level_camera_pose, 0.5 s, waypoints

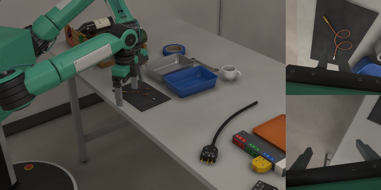R -89 706 1203, 0 100 0, 39 0 92, 110. L -61 811 1489, 11 98 -16, 74 2 67, 23. Camera 882, -3 51 86, 100 5 0
R478676551500600500539500592110 L485703622511598484574502567023

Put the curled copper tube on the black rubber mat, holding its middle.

R478677551500600500539500592110 L484687622511598485574502567110
